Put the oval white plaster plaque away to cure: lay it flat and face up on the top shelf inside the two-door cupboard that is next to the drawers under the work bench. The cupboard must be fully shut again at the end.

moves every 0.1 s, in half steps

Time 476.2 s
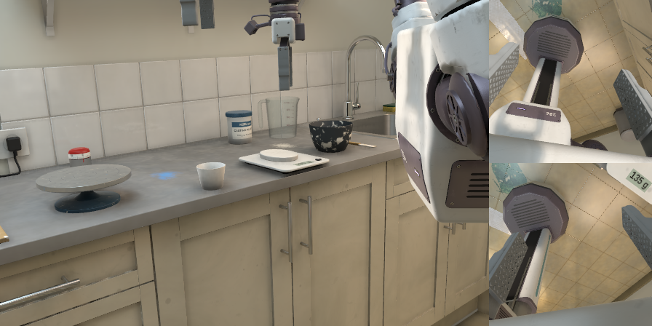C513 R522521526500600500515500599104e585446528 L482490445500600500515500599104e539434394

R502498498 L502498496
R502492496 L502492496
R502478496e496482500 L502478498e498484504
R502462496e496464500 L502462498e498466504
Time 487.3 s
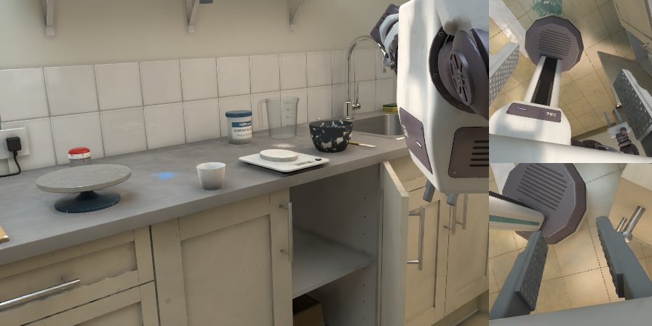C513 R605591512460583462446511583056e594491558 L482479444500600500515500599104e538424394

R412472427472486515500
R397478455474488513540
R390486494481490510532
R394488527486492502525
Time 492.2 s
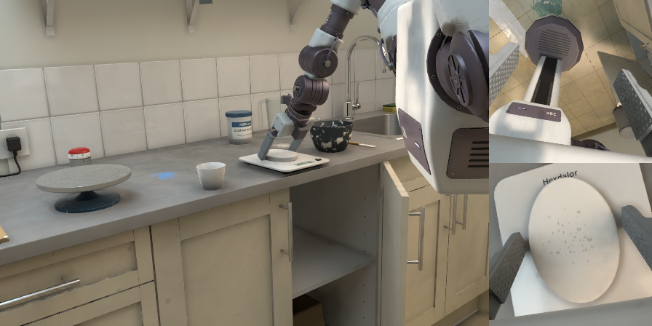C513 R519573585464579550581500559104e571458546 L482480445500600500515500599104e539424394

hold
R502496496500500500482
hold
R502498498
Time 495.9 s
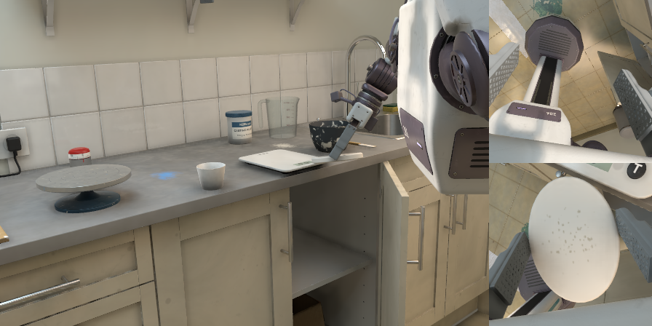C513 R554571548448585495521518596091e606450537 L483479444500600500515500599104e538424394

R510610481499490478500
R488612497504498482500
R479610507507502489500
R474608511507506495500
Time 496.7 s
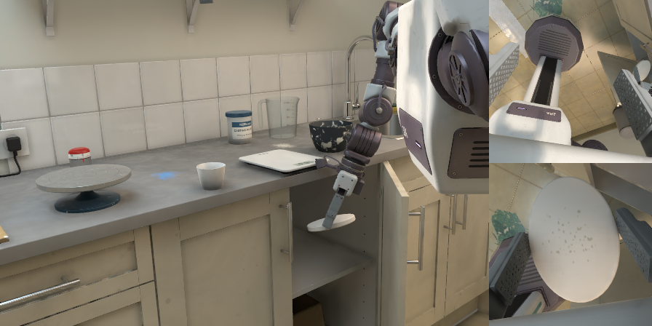C513 R548616551460592501525510596091e595490558 L482479444500600500515500599104e538424394

R485608522504512499500
R491608523504512500500
R495608526504512500500
R498602530502514500500
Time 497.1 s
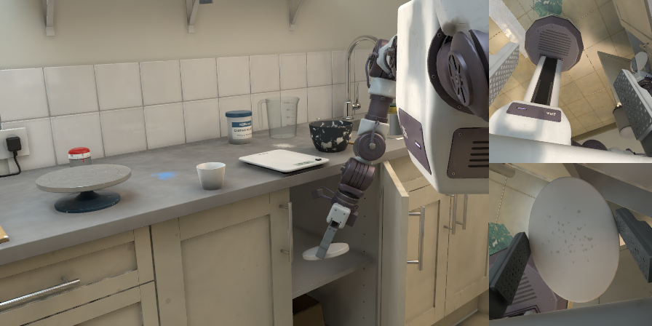C513 R546638556461592506532508594091e592512559 L482479445500600500515500599104e538424394

R498596532502516498500
R498582530502514498500
R499566524502510498500
R502536514502506500500
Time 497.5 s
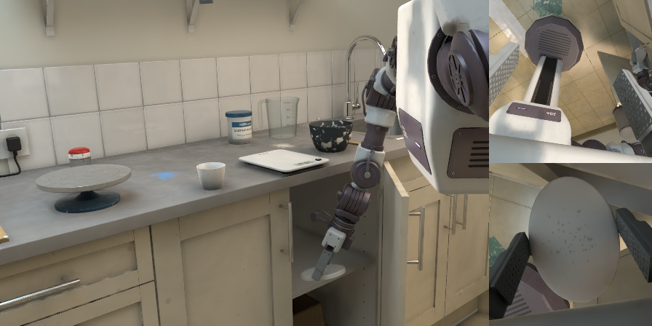C513 R545656562462592510541507591091e590529556 L482479445500600500515500599104e538424394

hold
hold
hold
hold
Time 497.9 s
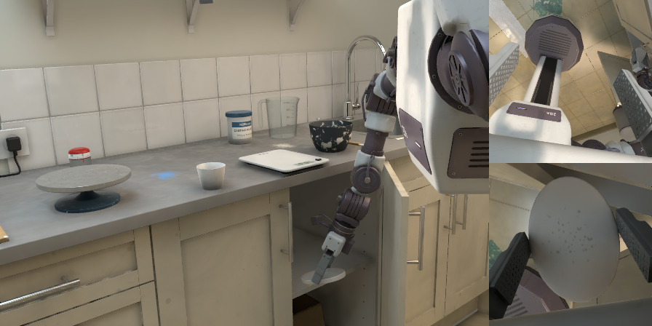C513 R545658562462592511542506591091e589531556 L482479444500600500515500599104e539424394

hold
hold
R498498500
hold
hold
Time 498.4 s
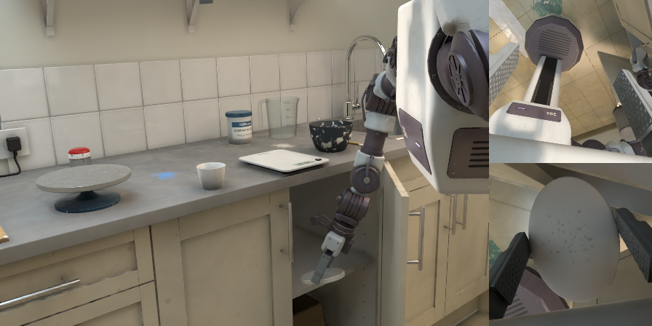C513 R545658563462592511541506591091e589531556 L482479445500600500515500599104e538424394

hold
R496508520505506505500
R486520545511510507500
R475532569515516512500
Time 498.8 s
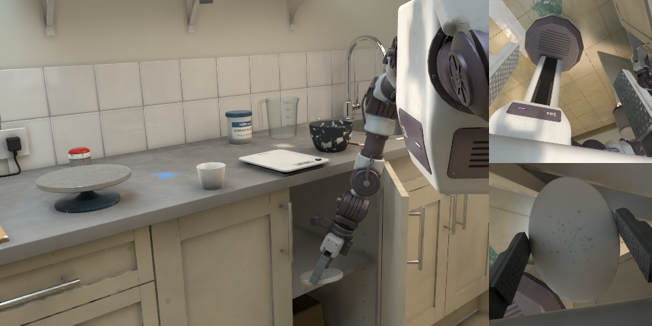C513 R544660566460591515544505590091e589534555 L482479444500600500515500599104e538424394

R463534586518520514500
R456534591518522516500
R450528591516522514500
R452522579513520512500
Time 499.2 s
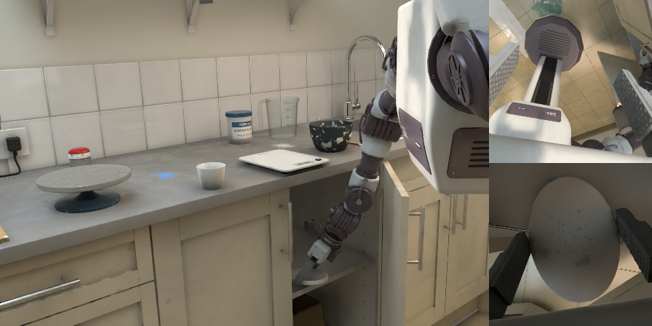C513 R536667584455584530556500583091e586547549 L482479445500600500515500599104e538424394

R460516563509518509500
R470514549507516507500
R477510537505512507500
R483508526503510504500
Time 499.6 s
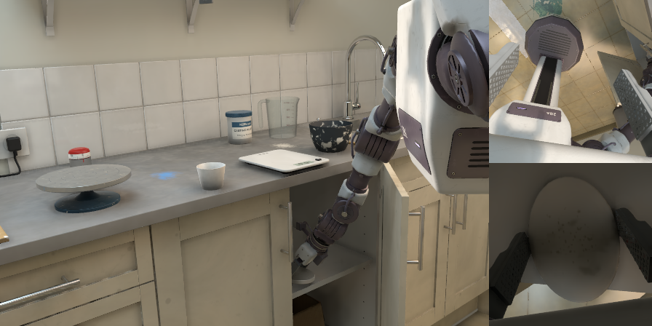C513 R529671595454580538564500577091e580558543 L482479445500600500515500599104e539424394

R488506519
R490502513502506502500
R495502509502506502500
R495498505
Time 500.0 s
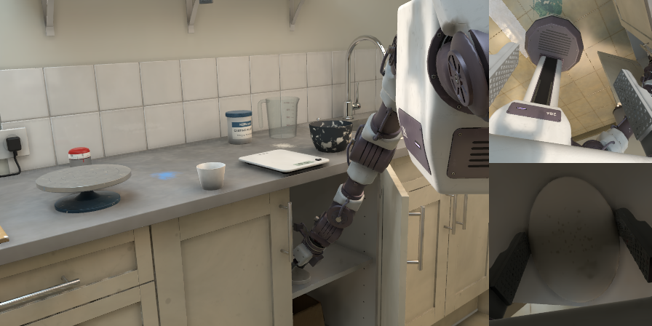C513 R526673598455579541567500574091e577562539 L482479445500600500515500599104e539424394

hold
hold
hold
R502498496
R502500498
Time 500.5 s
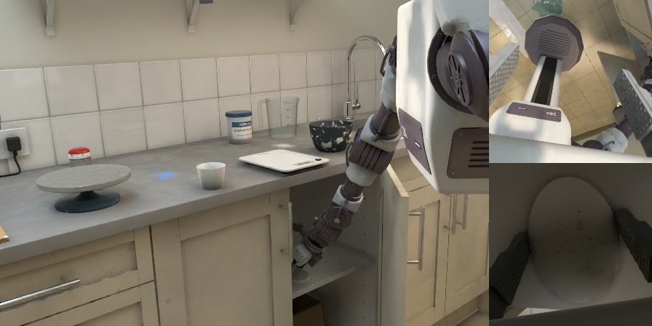C513 R526673599455579542568500573091e576563538 L482479445500600500515500599104e539424394

R500504498
R500504498
R500496498
R502494496
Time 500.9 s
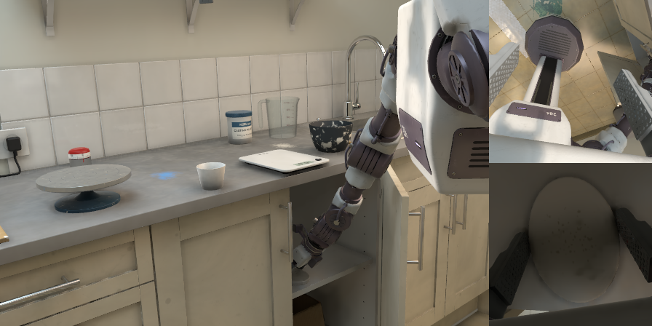C513 R526674599455579542568500573091e575565537 L482479444500600500515500599104e539424394

hold
hold
hold
hold
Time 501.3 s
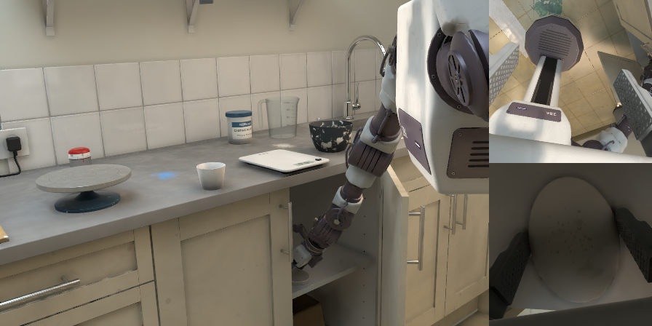C513 R526674599455579542568500573091e575564538 L482480445500600500515500599104e539424394

R500496498500500500513
hold
hold
hold
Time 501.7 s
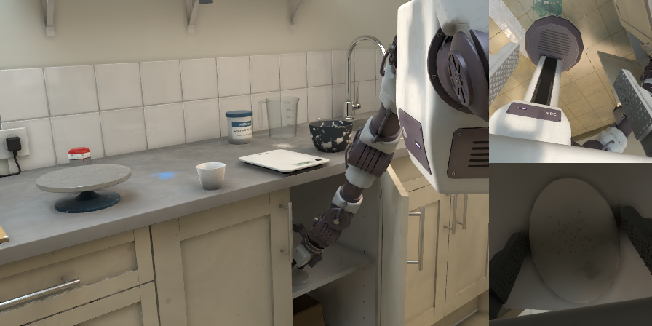C513 R526674599455579541568500573104e575564537 L482479445500600500515500599104e539424394

hold
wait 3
R502496496
hold
hold
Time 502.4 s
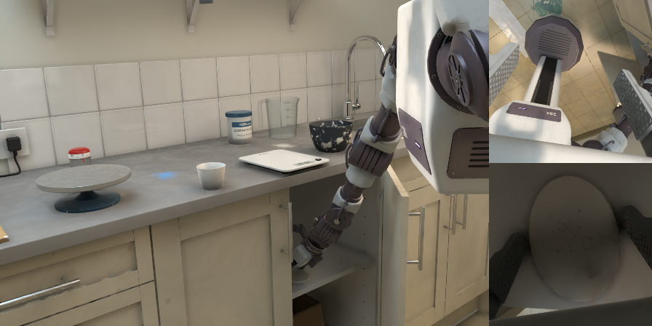C513 R526674598455579541568500573104e576564538 L482479445500600500515500599104e539424394

R502494496
R507490495
R511484489
R514476482
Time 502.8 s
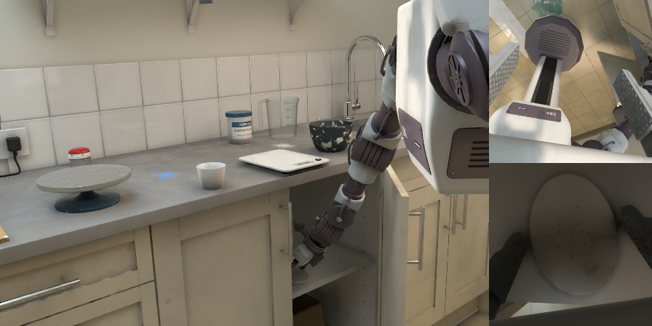C513 R527672597455579542568500573104e578562540 L482480445500600500515500599104e539424394

R519466476502500500495
R525456465502498500500
R530448455502494498487
R535436444502490496500
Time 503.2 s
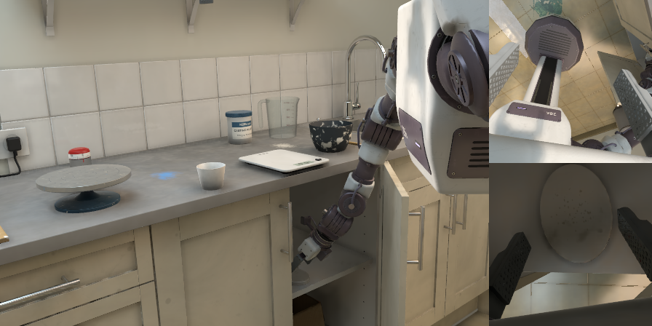C513 R532663590455579542566499575091e586550548 L482479445500600500515500599104e539424394

R536426436501488494500
R537414432501484492500
R531406431499482492500
R525402433499478492500
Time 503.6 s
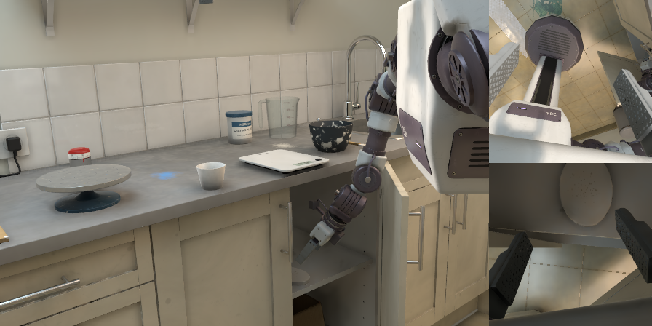C513 R539646577455581537558495581090e592531556 L482479445500600500515500599104e538424394

R519400432499476496500
R513398431498472502500
R511396429497470506500
R512394433497468508500
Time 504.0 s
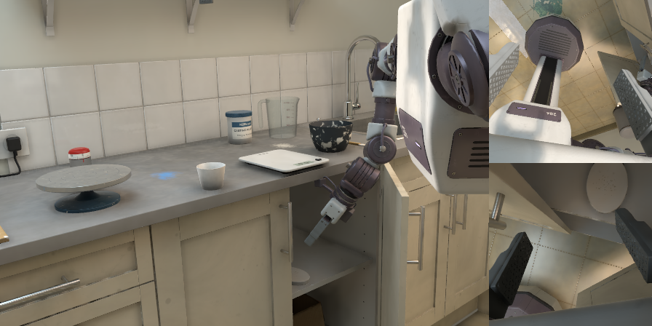C513 R542626564449581528542496590090e593511559 L482479445500600500515500599104e538424394

R514392435497466508485
R517390442497466508500e495402495
R521388448497466508460e495398489
R528388451495466505500
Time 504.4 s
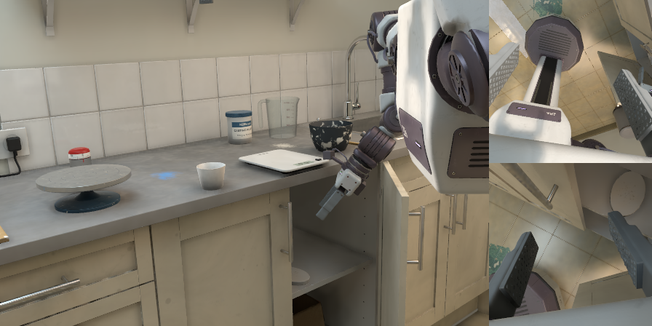C513 R545605553441579514522499598071e592491559 L482479445500600500515500599104e538424394

R543394449494464503466
R562410443494464503500
R580426441494464503483
R594446439494464503500
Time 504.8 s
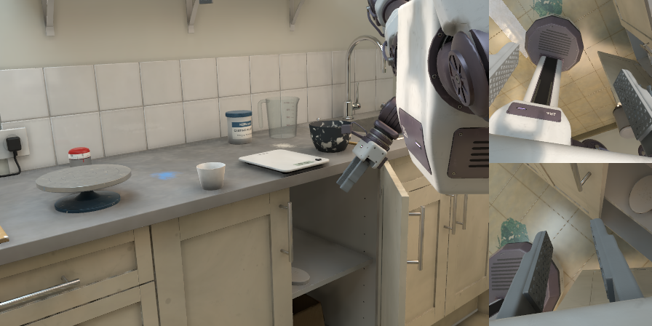C513 R558588543439579497499503600041e590474554 L482480444500600500515500599104e538424394

R603458436496466503500
R605468431496468501500
R608474429496470500500
R609482433499470496500
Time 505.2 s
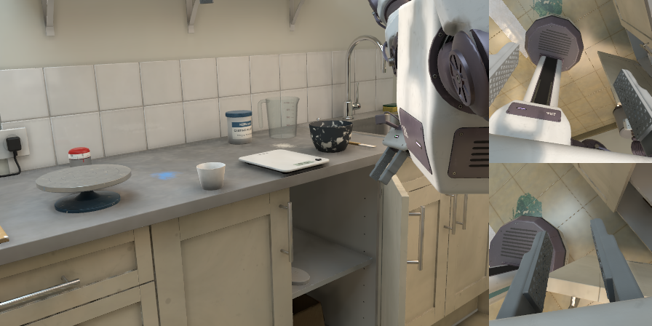C513 R578582530441579483479505598041e591473554 L483479445500600500515500599104e538424394

R614492442501470492500
R616514472505472489500
R611540502508474487496
R592564522509478489500
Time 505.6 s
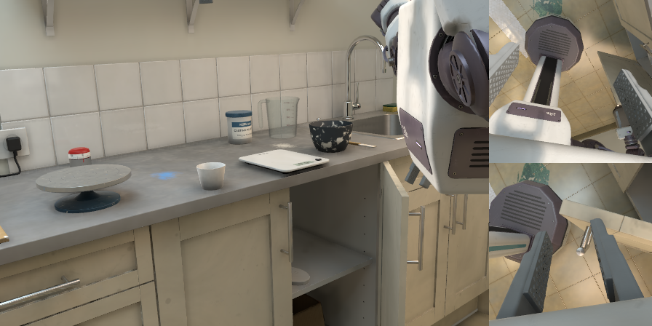C513 R599586526451584476462504592041e594481556 L482479444500600500515500599104e538424394

R571580525509484491493
R548580522507488495500
R531568514504492497500
R515542506504496499500
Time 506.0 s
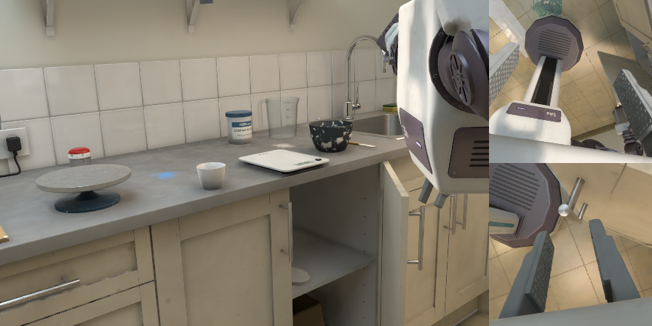C513 R608601531455586476455502589035e598496558 L483479445500600500515500599104e538424394

hold
R502502498
hold
hold
hold
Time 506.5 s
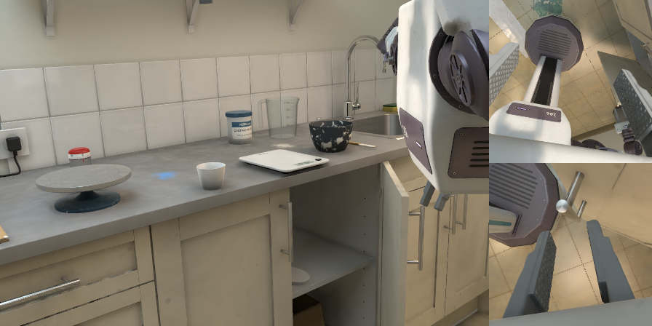C513 R608602531455586477455501589034e599499558 L482479444500600500515500599104e538424394

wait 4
R500500498
hold
hold
hold
R497510496500500502503
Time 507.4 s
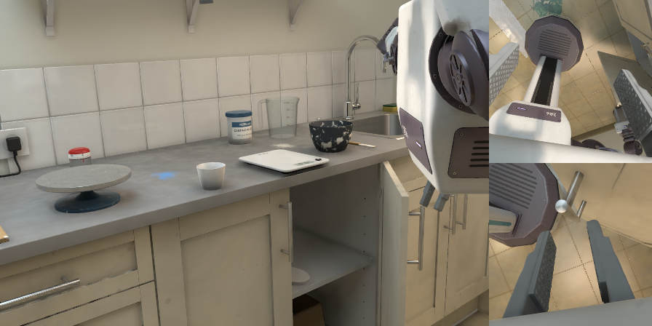C513 R608602531456586477455501589034e599498558 L482479445500600500515500599104e538424394

R489532493
R481548488497500506500
R479552487497500506500
R480546485499500506500
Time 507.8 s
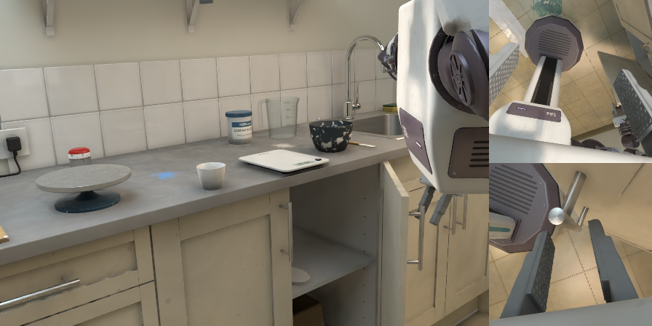C513 R604611529453584475455501589037e600506558 L482479445500600500515500599104e538424394

R479540487500500504500
R481534488500500504500
R485528490500500504500
R491518491500500502463
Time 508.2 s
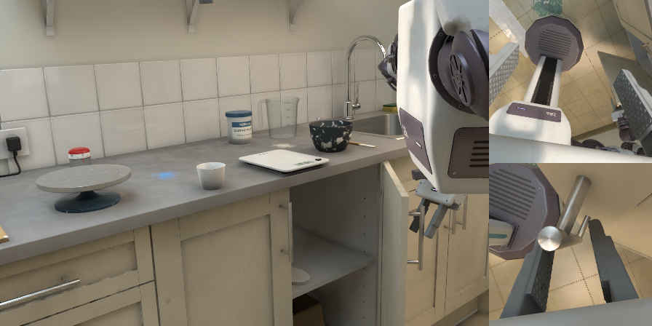C513 R601617527451583475455500589037e600513558 L482480444500600500515500599104e538424394

R495508495
hold
hold
hold
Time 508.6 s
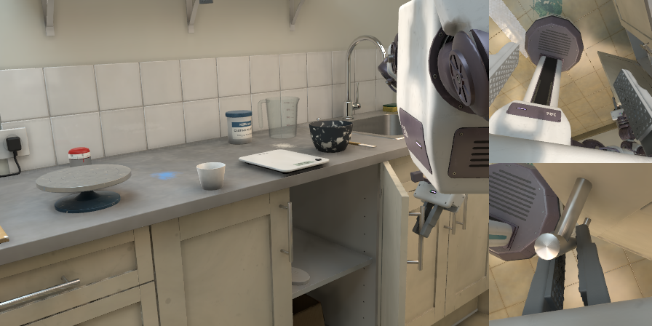C513 R600618526450583474455500589012e600514558 L482479444500600500515500599104e538424394

hold
R502498498
hold
R490498501500506500500
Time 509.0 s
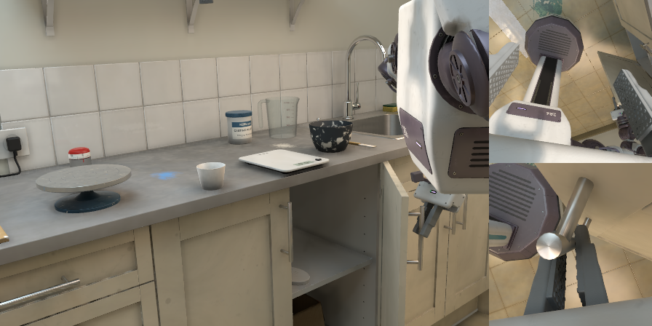C513 R600618527450583475455500589012e600514558 L482479445500600500515500599104e538424394

R465500504500514502500
R434500510500522504500
R407500517500530504500
R390498525499536506500
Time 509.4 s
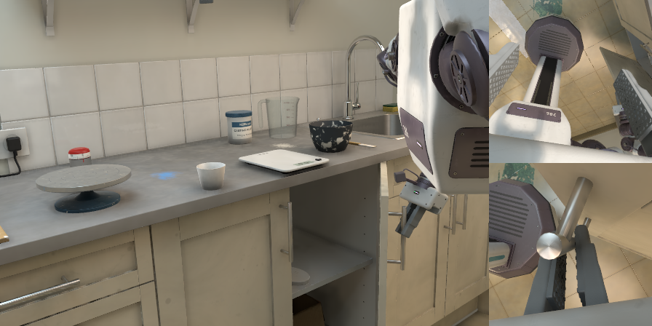C513 R587618529447583483469500595012e599509558 L482479444500600500515500599104e538424394

R381498533499538508500
R382498542499540510500
R383500550499540508500
R388500558501542508500
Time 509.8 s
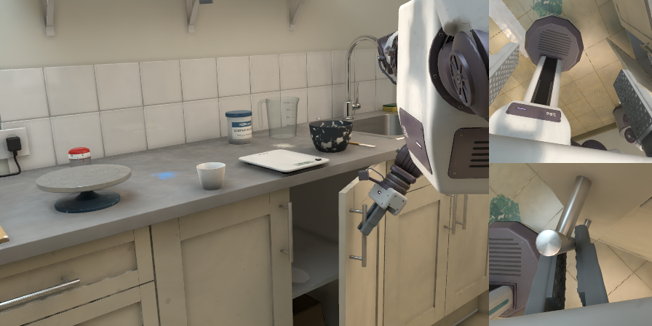C513 R564618537442581497496500600012e598504559 L482479444500600500515500599104e538424394

R391500565501542506500
R403500566501540506500
R413500566501536506500
R428500561501532506500
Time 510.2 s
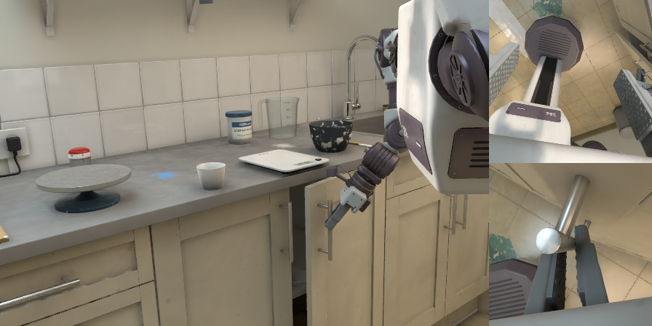C513 R545618550442580513521500598012e597502559 L482480444500600500515500599104e538424394

R443500553501528504500
R461502541501522504500
R474502527502518502500
R486502516502512502500
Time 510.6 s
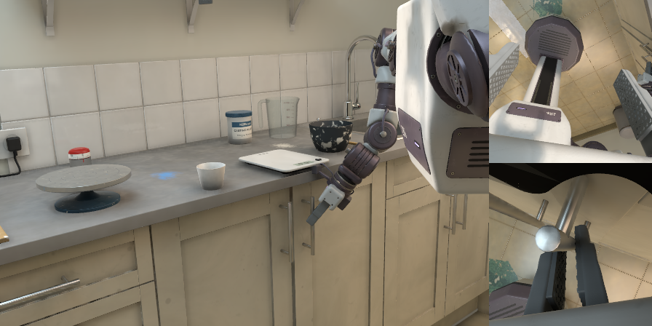C513 R536618559443579521535500594012e596503559 L482480445500600500515500599104e538424394

R491502511502510502500
R495502505
hold
R500502500
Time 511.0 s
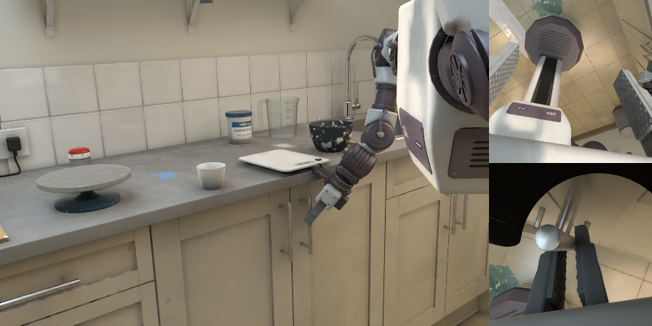C513 R535618560443579523538500592011e596503559 L483479444500600500515500599104e539424394

hold
hold
R502498498500500500500
hold
hold
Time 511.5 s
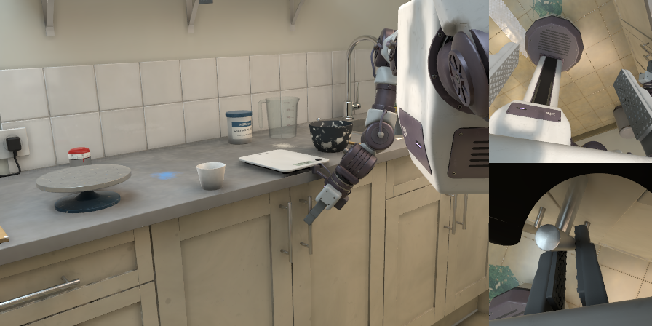C513 R535618560443579523538500593011e596503559 L482480445500600500515500599104e538424394

hold
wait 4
R502498498500500500522
hold
hold
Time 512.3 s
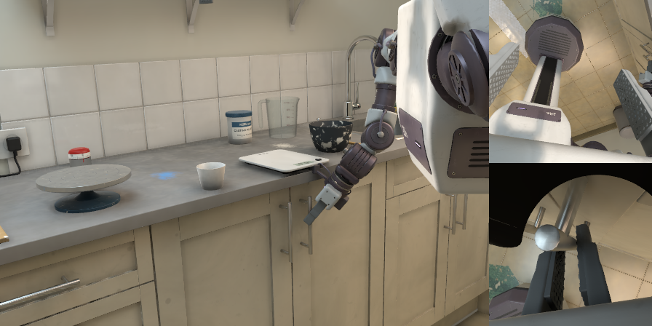C513 R535618560443579523538500593018e596503559 L482479445500600500515500599104e538424394

hold
hold
hold
R500498498500500500503
